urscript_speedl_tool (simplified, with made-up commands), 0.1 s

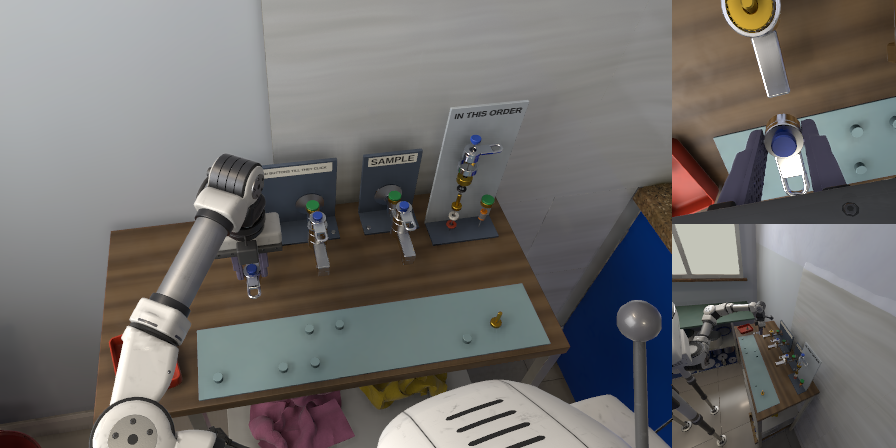R -124 806 571, 1 100 0, 98 -1 17, 30. Base. Camera 924, 2 76 64, 100 -3 0

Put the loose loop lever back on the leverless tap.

speedl(in_tool([0.198, 0.006, -0.092, 0.00, 0.00, 0.00]), a=5)
rq_move(255)
set_base([0.000, 0.000, 0.00])
